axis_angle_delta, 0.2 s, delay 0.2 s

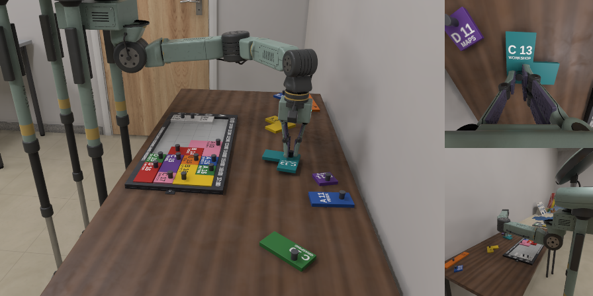R 771 -308 41, 0 -1 -100, -99 17 0, 12. Base. Camera 677 -1278 517, -9 89 -44, 99 11 1

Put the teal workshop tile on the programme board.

position: -1.3 0.1 3.4; rotation: 0.00 0.00 1.00 3.3; gripper: 0.0
